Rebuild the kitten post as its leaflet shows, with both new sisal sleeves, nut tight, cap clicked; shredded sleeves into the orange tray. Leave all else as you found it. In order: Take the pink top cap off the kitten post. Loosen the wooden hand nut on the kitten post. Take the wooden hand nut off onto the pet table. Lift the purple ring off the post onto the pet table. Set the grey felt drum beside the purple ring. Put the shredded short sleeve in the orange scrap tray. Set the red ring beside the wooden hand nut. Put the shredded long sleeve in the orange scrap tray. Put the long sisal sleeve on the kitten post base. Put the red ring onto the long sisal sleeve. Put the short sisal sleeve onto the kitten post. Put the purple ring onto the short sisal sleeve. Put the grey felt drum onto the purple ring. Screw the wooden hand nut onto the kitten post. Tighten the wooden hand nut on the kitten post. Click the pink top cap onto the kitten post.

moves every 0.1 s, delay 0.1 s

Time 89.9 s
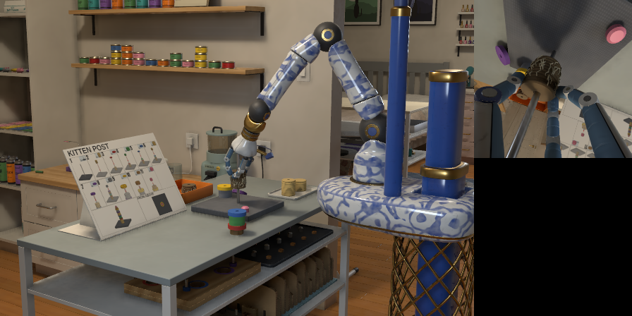C510 R497614811466589529434499425037t500443650i510506647m491506648e577501793

R500448500
R500448500
R500449500
R500449500
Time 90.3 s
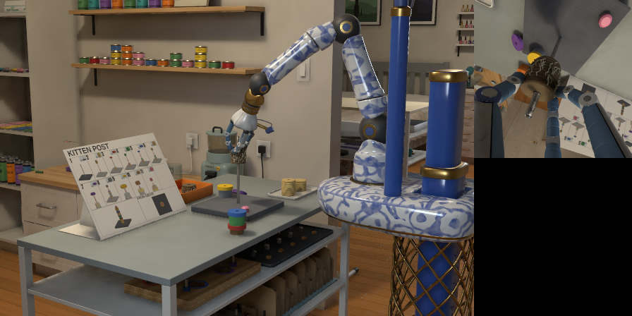C510 R497592811466589529434499425037t500443650i510506647m490505648e589495789

R500448500
R500448500
R498452502
R487470508
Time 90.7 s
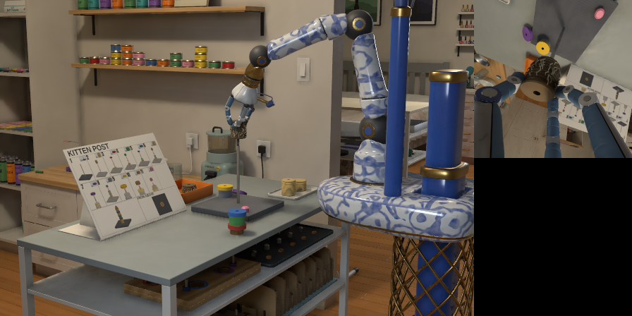C510 R497570811466589529434499425037t500443650i510506647m490505648e597493784

R475492515
R467512521
R465524522501499500500e464516530
R465529522
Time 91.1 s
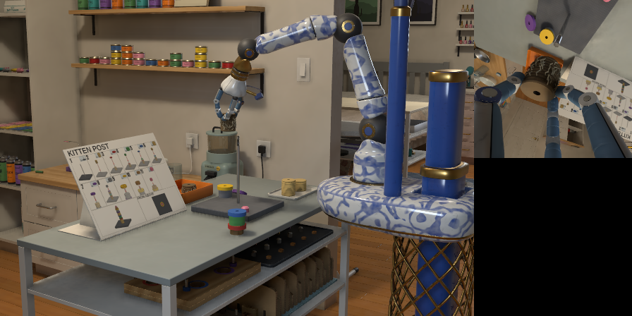C510 R486571817467590529434500425037t500443650i510506647m490505648e588496791

R465531522
R466532521
R466533520
R467535520500499501500
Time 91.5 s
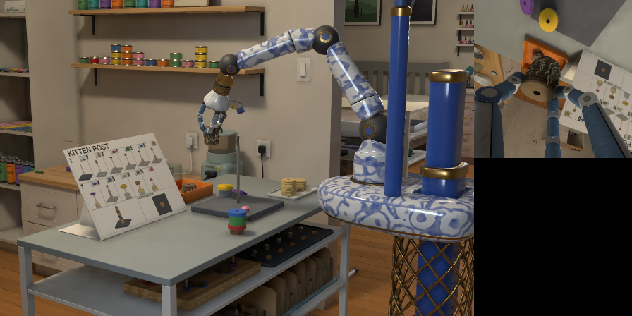C510 R471585826467590529434501424037t500443650i510506647m490505648e572505802

R469536520
R470537520
R470537519
R470538518501499502500
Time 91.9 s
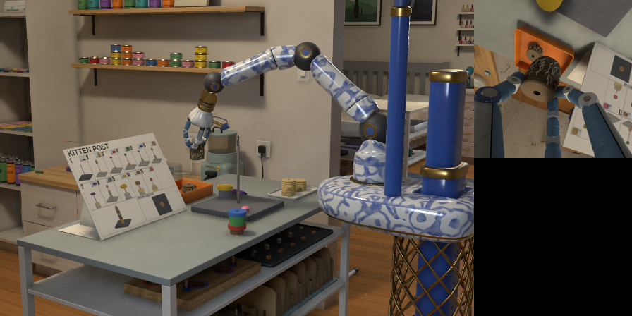C510 R456603836467590528435500424037t500443650i510506647m490505648e554523810

R471538518
R472536517
R475533516
R481526512
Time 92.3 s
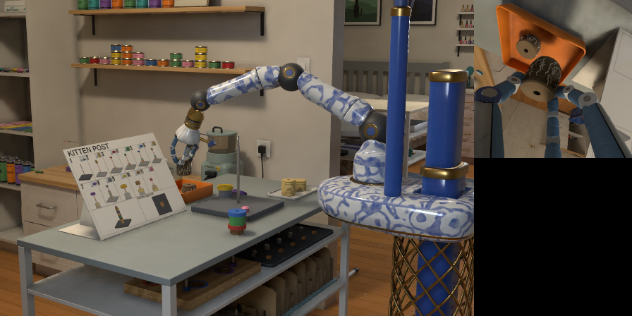C510 R445617842467590528436500423037t500443650i510506647m490505648e546536812

R487518509
R493509505
hold
hold
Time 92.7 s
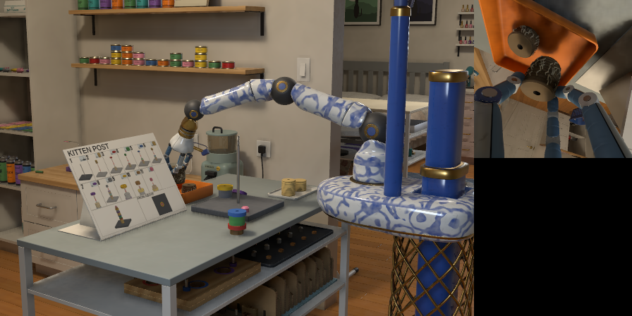C510 R441623845466589529436500423037t500443650i510506647m490505648e540548812

hold
R500507500500499500500
R500515500
R500521500
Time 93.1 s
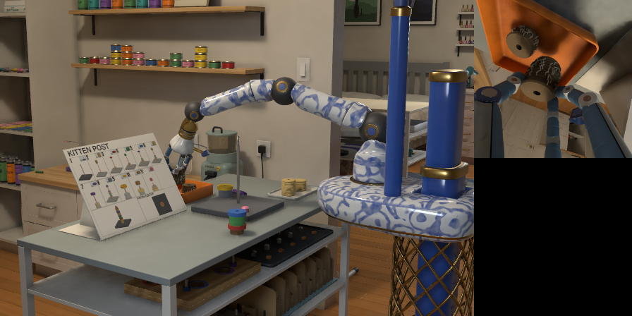C510 R441626845465589529437500423037t500443650i510506647m490505648e540549813

R500524499
R500522499
R501519500
R501514500
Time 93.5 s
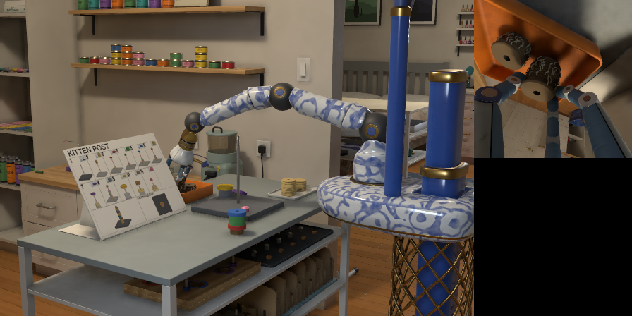C510 R441636845465589529437500423037t500443650i510506647m490505648e538554813

R501510500
R500505500
hold
hold
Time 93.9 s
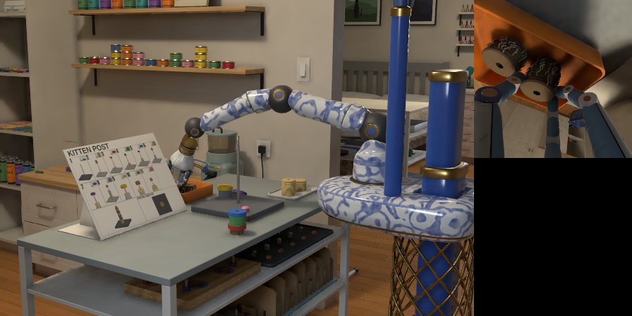C510 R441639845465589529437500423037t500443650i510506647m490505648e538555813

hold
Rt500494499i502501500m498501500
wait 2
Rt500494499m498501500
Rt500494499i501501500
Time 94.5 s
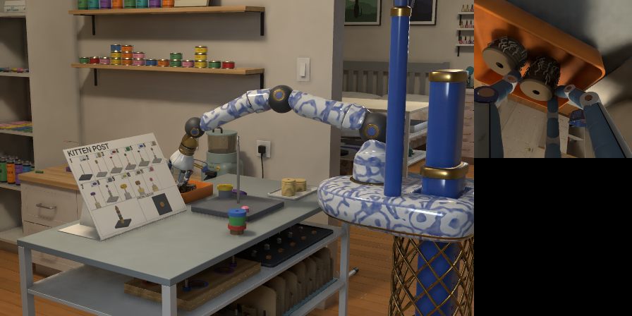C510 R441639845465589529437500423044t500437649i512506647m489506648e538555813

Ri502501500m498501500
Rt500495499
Rt500495499m498501500
Rt500495499
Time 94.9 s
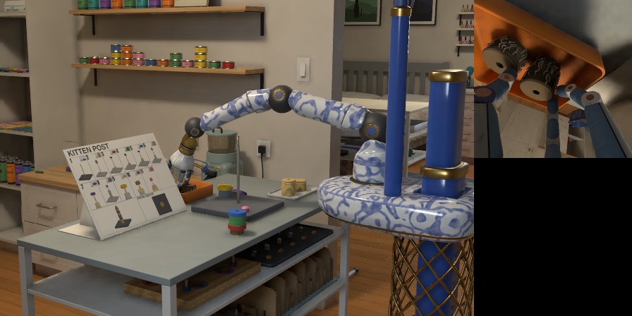C510 R441639845465589529437500423051t500430648i513507647m487507648e538555813

Rt500495499
Rt500496499i500500499m500500499
Rt500497499
R500499500t500497499
R498492497t500498500
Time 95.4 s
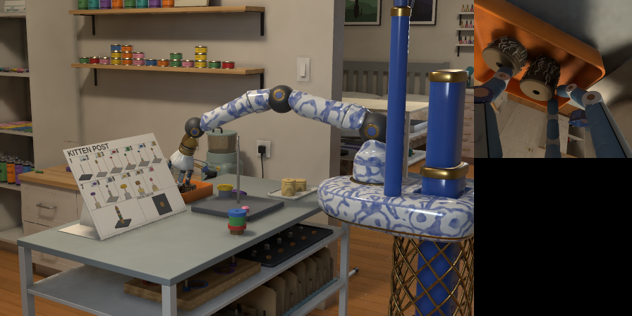C510 R441639845465589529437500423054t500425647i513507647m486508647e538555813

R496482495
R500470497499499500500t500499500
R508464503t500499500
R524471512500497500500
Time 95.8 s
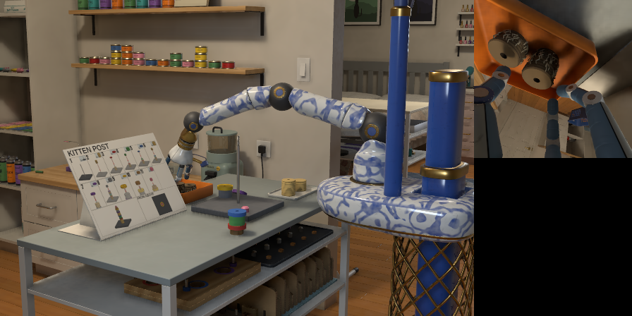C510 R440629844465589528437500422056t500422646i513507646m486508647e540548813

R540485519500495500500e533459523
R549494523500495499500e538463526
R551498524500495499500e538468523
R551499524500494499500e538472520
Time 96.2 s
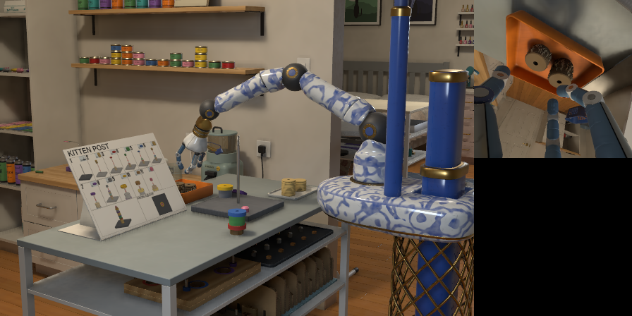C510 R457623852463589526442500418057t500422646i513507646m486508647e555532822

R552499525499494499500
R552500525499495499500
R551500525499495500500
R551499525499494500500
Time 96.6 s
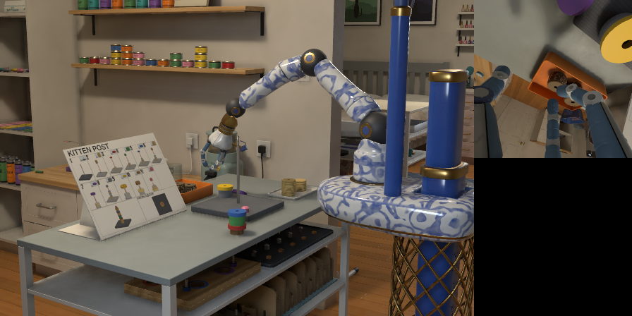C510 R480623863461589523449500414057t500422646i513507646m486508647e572522830

R552499525500494499500
R551499525500495499500
R550499525499495499500
R551500525499494499500
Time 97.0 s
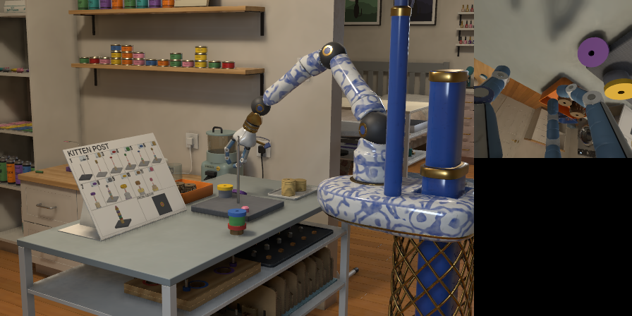C510 R502622874460589520456500410057t500422646i513507646m486508647e591519836

R552500524500494500500
R552500521500494500500
R553501515499494500500
R553504503499493500500
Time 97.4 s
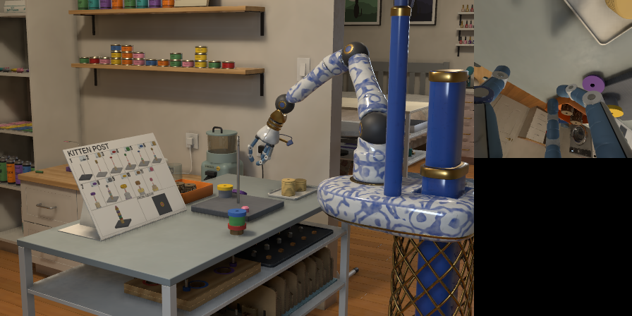C510 R524622883458589516464500407057t500422646i513507646m486508647e612520841

R552506490500492500500
R545508475500492499500
R536511463499493499500
R525512455499493500500
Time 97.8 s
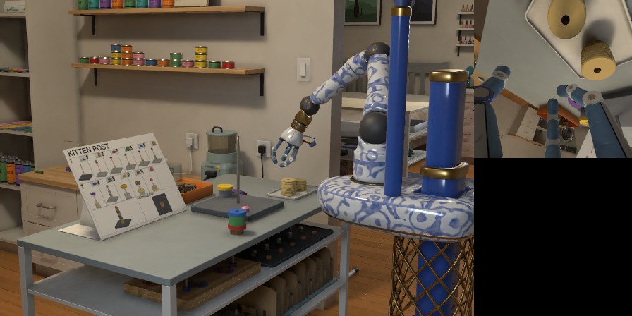C510 R543624879457589513473501404057t500422646i513507646m486508647e626519838

R518511454499494500500
R512508463499496499500
R507506474499497499500
R503504486
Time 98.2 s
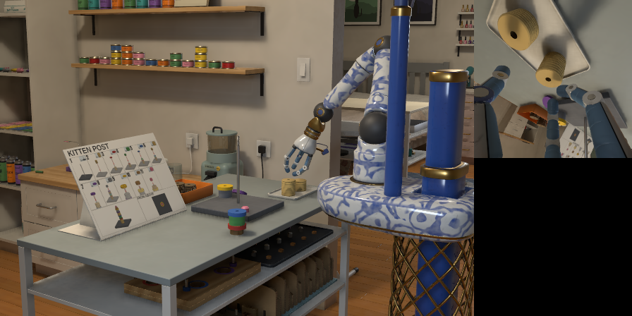C510 R552629861456589509481501402057t500422646i513507646m486508647e630513831

hold
hold
hold
R497507500
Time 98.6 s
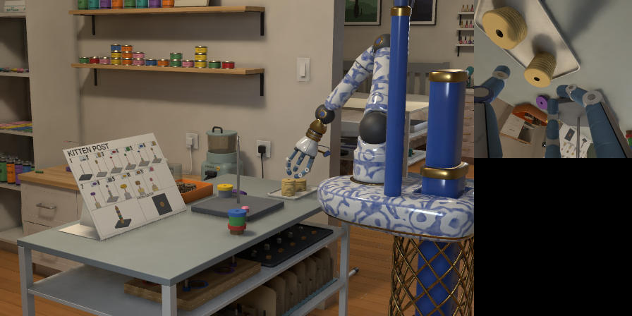C510 R553630857456590508483500402057t500422646i513507646m486508647e630512830

R494515499
R492521500
R493522500
R493522501
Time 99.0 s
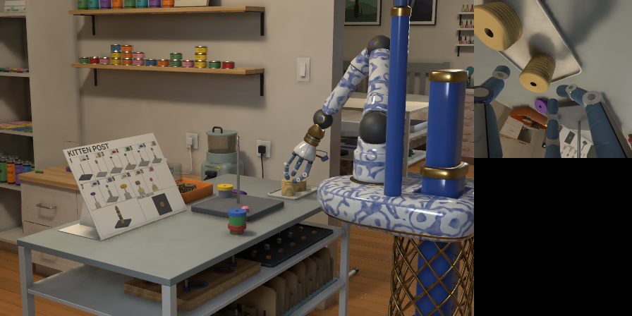C510 R550637857456590507483500401057t500422646i513507646m486508647e621515835

R493520502
R496515505
R498509507
R500504505
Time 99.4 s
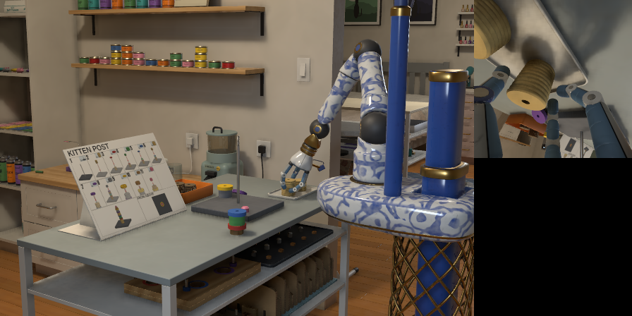C510 R548645858456590507483500401057t500422646i513507646m486508647e614518839

R500501502
hold
hold
Rt500503500i498499500m502499500
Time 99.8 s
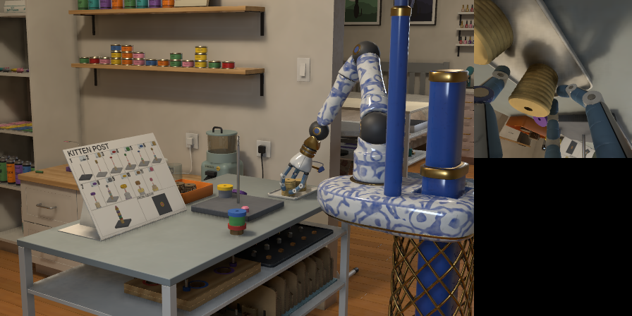C510 R548645859456590508483500401057t500422646i513507646m486508647e613518840

Rt500507502
hold
Rt500507502i498499500m502499500
Rt500507501
Rt500507501i498499500m502499500
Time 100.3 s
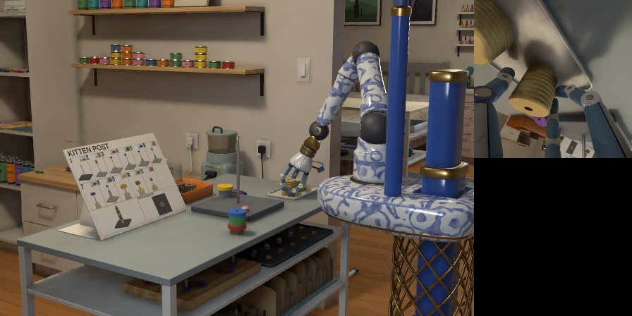C510 R548645859456590508483500401048t500430648i511506646m488506647e613518840

Rt500507501
Rt500507501i498499500m502499500
Rt500507501m502499500
Rt500507501
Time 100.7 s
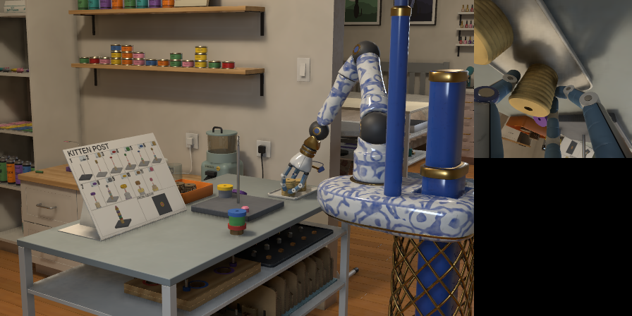C510 R548645859456590508483500401040t500438650i509506646m490505647e613518840

Rt500507500
Rt500507500i499499500
Rt500507500i499498500
Rt500507500i500497500m501498499
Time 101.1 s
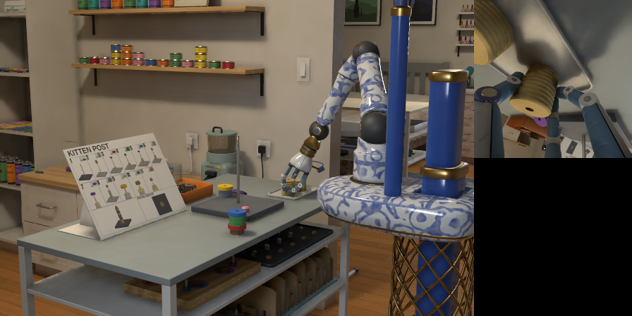C510 R548645859456590508483500402036t500443650i509507647m491506647e613518840

Rt500507500i499496499m502496498
Rm502495498
R500499500
R500493500
R500485500
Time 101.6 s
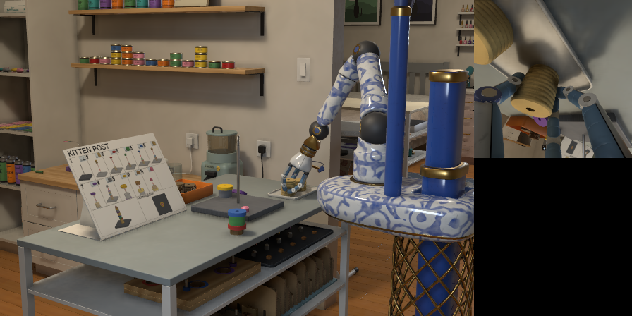C510 R548645859457590508483500402035t500444650i509507647m491506647e614518840

R499474499
R497465497
R491460491500501500500
R484458484500502501500
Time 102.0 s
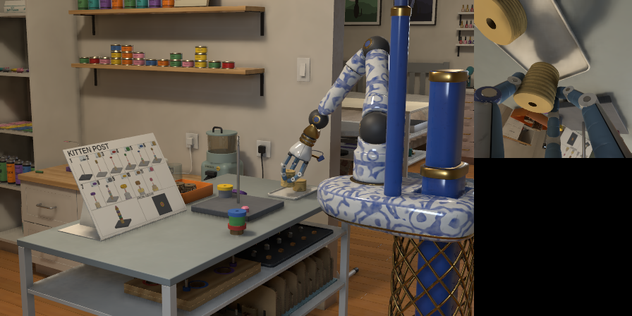C510 R546630858457590508482500402035t500444650i509506647m492506647e622512832

R478459477500502501500
R475460474499503500500
R473461473499503500500
R472462473499503501500
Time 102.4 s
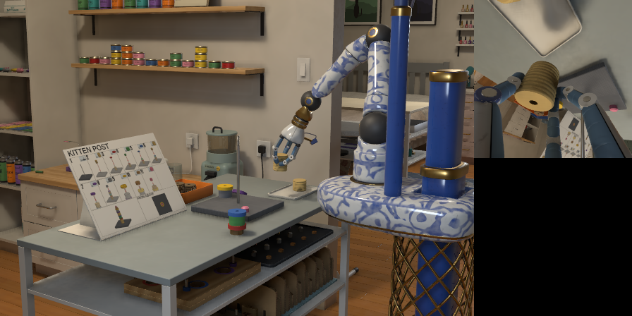C510 R536612847457590510477500403035t500444650i509506647m492506647e620502818

R473462473499503501500
R473462473499502500500
R472461473500502500500
R472461473500503501500
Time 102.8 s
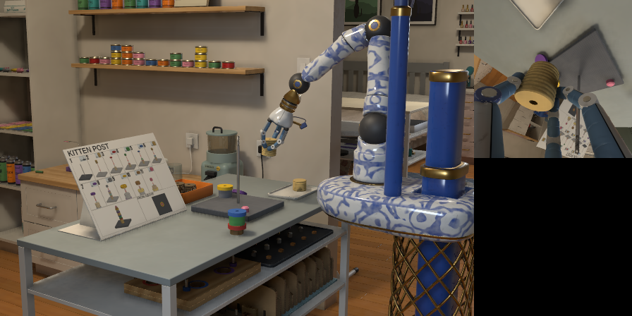C510 R526598837458590512474500404035t500444650i509506647m492506647e617497809

R472462473499503501500
R473462473499503500500
R472466472
R471472471500502501500
